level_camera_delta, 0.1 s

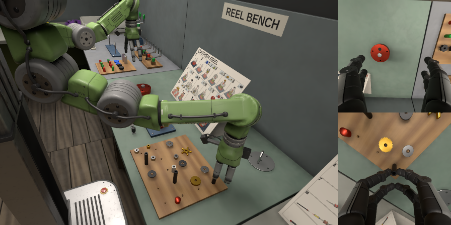R 200 524 412, 0 100 0, 39 0 92, 8, tips 19 -13 146, 18 11 146, -18 8 144, -18 -7 145. L -181 388 1101, 0 100 0, -44 0 90, 126, tips 18 74 147, 18 -74 147, -18 -74 147, -18 74 147. Base. Camera 588, 3 57 82, 100 -6 0

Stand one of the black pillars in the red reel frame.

R500494500500500500492t500510495i500486494m500489495r500511495 L500500500 B500500500
